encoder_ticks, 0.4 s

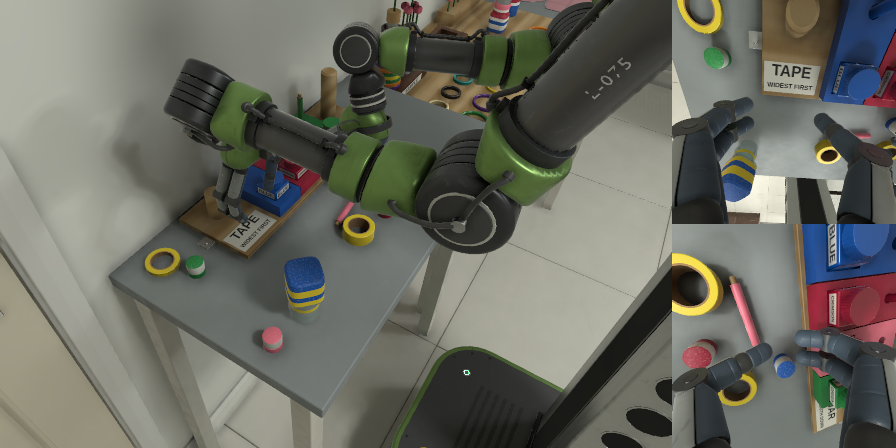R joints -25 13 77 18 -108 26, 500 15 63, 28 15 -95, 96 -4 28, 22, tips 0 -20 130, 12 19 130, -12 19 131. L joints 6 14 83 40 -99 90, 556 203 113, 1 0 -100, 1 -100 0, 65, tips 0 42 145, 12 -41 146, -12 -40 146. Torso joints 803. Base. Camera 135 650 689, 35 -59 -72, -84 -53 3
1760,2201,2927,2256,819,2347,22,0,-20,130,12,19,130,-12,19,131,2120,2212,2990,2506,922,3071,65,0,42,145,12,-41,146,-12,-40,146,803,0,0,2048

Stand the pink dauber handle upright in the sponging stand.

1720,2335,2644,2293,782,2433,21,0,-20,130,12,19,130,-12,19,130,2120,2211,2993,2506,921,3072,66,0,42,145,12,-41,146,-12,-41,146,803,0,0,2048
